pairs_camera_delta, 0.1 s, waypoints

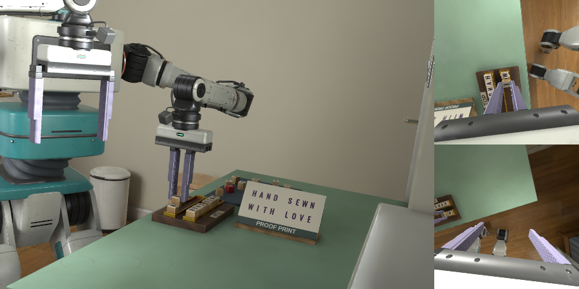R -281 -18 1017, -11 98 18, -73 4 -68, 128. L -93 122 1284, -11 98 17, -92 -16 35, 21. Base. Camera 418, 11 -98 -17

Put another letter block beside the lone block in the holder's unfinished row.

R: position x=+0 y=+0 z=+0 | L: position x=-1 y=+10 z=+0 rotation rx=+0.3 ry=-0.9 rz=-0.1 grip=-21 | base forward=+0 left=+0 turn_left=+0.0
